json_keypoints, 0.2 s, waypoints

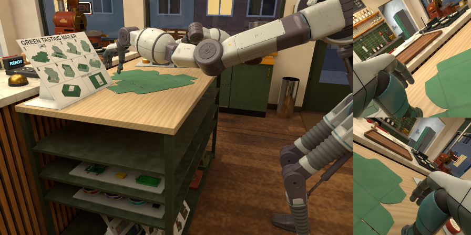R 841 -256 934, 23 -10 -97, 89 -38 25, 62, tips 21 17 153, 30 99 154, 6 100 154. L 1078 25 941, 26 -12 -96, -88 37 -28, 62, tips 21 -17 153, 30 -99 154, 6 -99 155. Base. Camera 349 1287 1240, 26 -89 -39, -96 -28 1
{"right": {"points": [813.8, -244.1, 1050.7, 804.8, -240.0, 924.2, 877.9, -271.6, 944.7], "thumb": [21.3, 16.7, 153.0], "index": [29.7, 99.0, 154.4], "middle": [6.0, 99.6, 154.3]}, "left": {"points": [1047.6, 40.2, 1055.7, 1042.1, 40.5, 929.0, 1114.7, 10.1, 952.3], "thumb": [21.4, -16.7, 153.1], "index": [29.7, -99.0, 154.4], "middle": [5.9, -99.2, 154.9]}, "base": [0.0, 0.0, 0.000]}

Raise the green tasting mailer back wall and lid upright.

{"right": {"points": [813.6, -244.2, 1051.0, 804.5, -240.0, 924.5, 877.7, -271.6, 945.0], "thumb": [21.0, 17.0, 152.8], "index": [29.7, 99.1, 154.3], "middle": [6.0, 99.8, 154.3]}, "left": {"points": [1069.5, 19.1, 1045.7, 1068.1, 18.4, 919.0, 1139.2, -12.2, 944.6], "thumb": [21.0, -17.0, 152.9], "middle": [5.9, -98.4, 154.3]}}
